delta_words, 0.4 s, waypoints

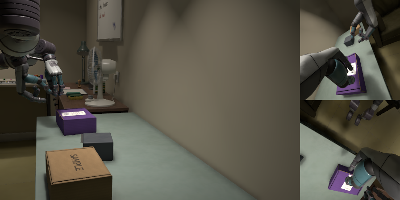R -465 222 1240, 76 53 39, -56 83 -4, 12, tips 21 35 153, 23 81 155, 9 55 93. L -482 238 1427, 7 100 4, -67 2 74, 21, tips 22 -37 153, 30 -78 154, 6 -79 154. Base. Camera 416, 1 18 98, 100 -4 0

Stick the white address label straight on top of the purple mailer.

R right 0 open 1t500500500i499500500m500500500 L left 45 up 32 away 29 tipaway 0i500500500m500500500 B501500500
